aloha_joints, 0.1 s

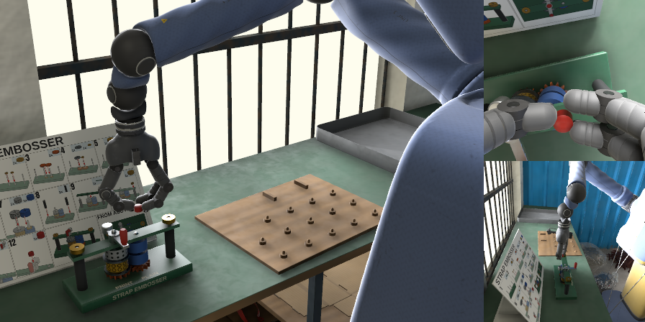R joints 118 2 -112 92 -69 27 -69, 726 172 973, -1 -1 -100, -37 -93 1, 8, tips 0 -18 158, 15 8 159, -15 16 160. Torso joints 591. Camera -291 751 1581, 70 -60 -40, -65 -76 0
[2.057, 0.033, -1.950, 1.607, -1.203, 0.474, -1.200, 0.05, 0.000, -0.018, 0.158, 0.015, 0.008, 0.159, -0.015, 0.016, 0.160, 0.591]

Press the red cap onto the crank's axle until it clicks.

[2.059, -0.039, -1.922, 1.549, -1.206, 0.497, -1.130, 0.04, 0.000, -0.018, 0.158, 0.015, 0.008, 0.159, -0.015, 0.013, 0.159, 0.589]
